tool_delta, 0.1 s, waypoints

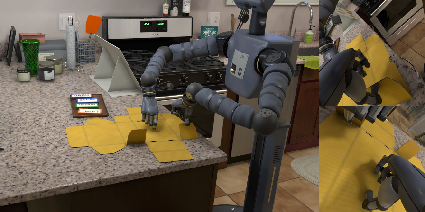R 11 734 1677, 0 100 2, 15 2 -99, 26, tips 16 18 106, 16 76 107, 6 43 73, -10 40 65, -21 39 58. L 143 677 1620, -4 99 10, 32 11 -94, 29, tips 16 -16 107, 16 -76 107, 6 -44 75, -10 -40 66, -22 -39 60. Base. Camera 735, 2 35 94, 100 -6 0

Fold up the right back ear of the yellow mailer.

R480479471497500500501t501500500i500501501m500500501r500500501l500500501 L496516477501500500499t500499500i500500500m500500500r500500500l500500500 B500500500
